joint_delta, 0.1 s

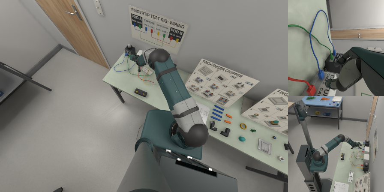R joints -39 71 73 -20 -56, 652 450 96, 67 -10 -73, 17 98 3, 28, tips 15 17 124, 15 77 125, 6 44 68. Torso joints 788. Base. Camera -6 189 894, 35 10 -93, 27 -96 0

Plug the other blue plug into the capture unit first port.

R484416664362497501t500500500i500500500m500500504 B500500500
